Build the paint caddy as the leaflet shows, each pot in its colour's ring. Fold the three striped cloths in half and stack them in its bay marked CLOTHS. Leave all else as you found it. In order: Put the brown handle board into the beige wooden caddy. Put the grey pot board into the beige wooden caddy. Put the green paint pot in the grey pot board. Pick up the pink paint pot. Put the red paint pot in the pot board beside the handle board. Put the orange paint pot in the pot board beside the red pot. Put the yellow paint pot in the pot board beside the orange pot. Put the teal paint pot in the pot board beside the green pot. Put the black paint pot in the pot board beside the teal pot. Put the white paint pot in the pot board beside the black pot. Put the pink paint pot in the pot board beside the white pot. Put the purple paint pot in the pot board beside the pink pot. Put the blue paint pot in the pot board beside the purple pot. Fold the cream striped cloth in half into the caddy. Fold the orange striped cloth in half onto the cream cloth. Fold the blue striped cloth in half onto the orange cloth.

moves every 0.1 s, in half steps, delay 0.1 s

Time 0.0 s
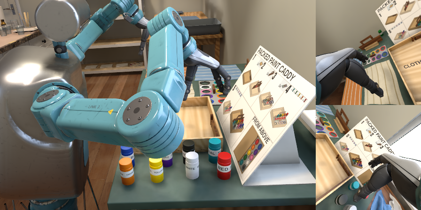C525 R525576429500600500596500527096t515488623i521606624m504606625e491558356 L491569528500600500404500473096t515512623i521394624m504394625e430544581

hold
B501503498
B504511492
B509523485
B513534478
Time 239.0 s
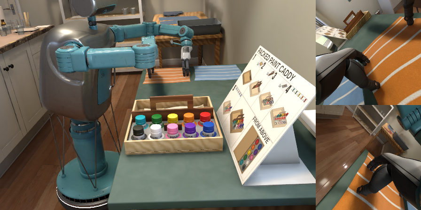C525 R480625626500600500505500600070t515505625i521589626m504589625e479574530 L529625623500600500505500600070t515496625i521411625m504411625e482576695

R500510500m501500500
Rt501500500
R500508498m501501500 Lt500499500
Lm500498501
hold
Rt500504500i500496500m500495500 Lt500495500i500505500m500505501
hold
Ri500495500
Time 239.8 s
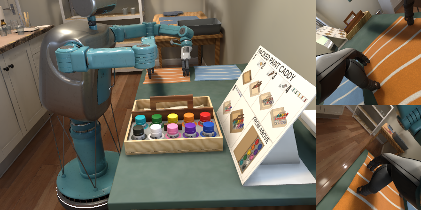C525 R480626626500600500505500600070t515504624i521589625m504589625e479574530 L529625623500600499505501600068t515495624i521413625m504412625e481576695

Rt500505500i500495500m500495500 Lt500495500i500505500m500505500
Ri500495500m500495500 Lt500495500i500505500m500505500
Rt501501500i500495500 Li500505500m500501500
Rt501500500i500495500m500495500 Lt500495500i500505500
Ri500495500 Lt500495500i500505500
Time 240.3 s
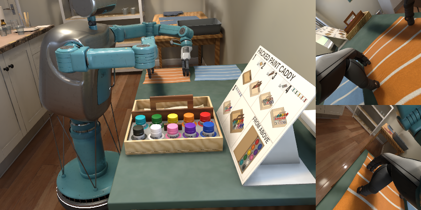C525 R480626626500600501505499600066t514504624i521585625m504586625e479574530 L529625623500600499505501600062t515493624i521419626m504412625e481576695

Ri500495500m500495500 Lt500495500m500500501
Ri500495500 Lt500494500i500505500
Ri500495500m500495500
Ri500495500 Lt500495500i500505500
R500510498m501495500 Lt500495500i500506500
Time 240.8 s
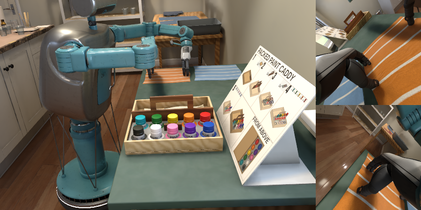C525 R480626626500600501505499600064t514504624i521583625m504583625e479575530 L529625623500600499505501600057t515489624i521422626m504412625e481576695

Ri500495500m501495500
Lt500495500i500506500
R499508496i500495500m500495500 Li500502499
Rm500495500 Lt500496500
Ri500495500m500495500 Lt500496500
Ri500495500m500495500 L500508502t500496500
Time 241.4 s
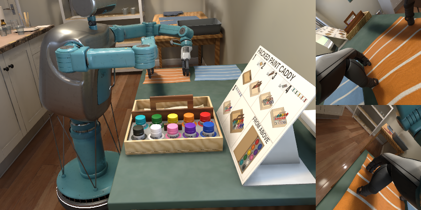C525 R480626626500600501505499600062t514503624i521581626m504580625e479575530 L529625623500600499505501600053t515486624i521425625m504412625e481576695

R501510496m500495500 Lt500496500i500499500
Ri500495500m500499500 Lt500496500
Ri500495500 Lt500496500
Ri500495500 L500510500t500496500
Rt501507500i500496499m500497499 Lt500495500
Rt501519499i500489498m500494498 Lt500499500
R501508496t502530497i500481496m500490497 Lt500490498i500506499m500504499
R500508498t502532496i499479496m500490498 Lt501478496i499513498m500508499
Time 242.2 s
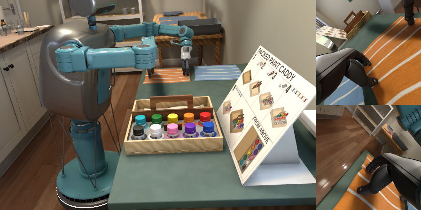C525 R480626626500600501505499600057t515506624i521579625m504577625e479575529 L529625623500600499505501600052t515485625i521424625m504412625e481576695

R500508502t502530495i499484497m500490499 Lt502470492i499518496m500510498
Rt502524494i500488497m500490499 Lt502474493i499515497m500512499
Rt502517495i500490498m500490499 Lt502484495i500512497m500513499
Rt501511497i500491498m500490499 Lt501492498i500508498m500513499
